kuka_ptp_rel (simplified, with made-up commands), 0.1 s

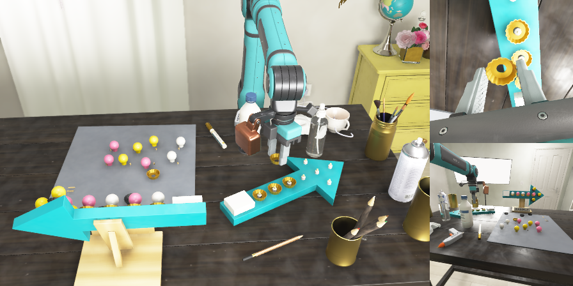R joints -21 3 93 0 83 61, 650 229 117, 0 -1 -100, 64 77 0, 38. Camera 1551 369 834, -75 -27 -60, -33 94 0

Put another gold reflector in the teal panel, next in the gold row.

PTP_REL {A1 -1.43, A2 0.08, A3 0.46, A4 0.09, A5 -0.58, A6 1.12}
GRIP(34.2)
